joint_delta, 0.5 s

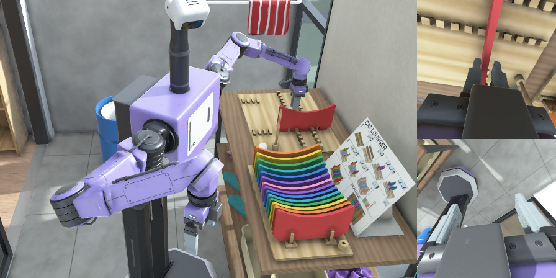R joints 80 101 129 122 -13 -147 85, 329 -429 419, 0 0 -100, 0 -100 0, 94. L joints 56 102 98 74 -53 -80 23, 303 718 158, 0 0 -100, 51 -86 0, 20. Torso joints 831. Base. Camera 619 -1103 1244, -31 75 -59, 91 41 4

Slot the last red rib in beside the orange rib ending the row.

R501502499501500501498500 L512305499227505480430500 B500500500
